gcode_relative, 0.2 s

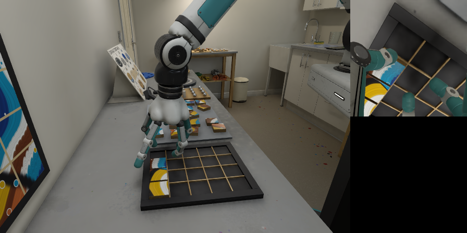R 599 254 60, 11 -2 -99, -99 1 -11, 56, tips 0 -36 147, 108 -35 134, 22 29 147, -21 29 147, -111 -36 131. Camera 451 714 364, 23 -88 -41, -97 -24 -4

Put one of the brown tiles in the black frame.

G91 G1 X-12.3 Y-31.6 Z3.9 A2.2 B0.8 C-19.9 S56.0
M100 (index) -1.8 0.2 1.7
M100 (little) -0.9 -0.7 -0.9
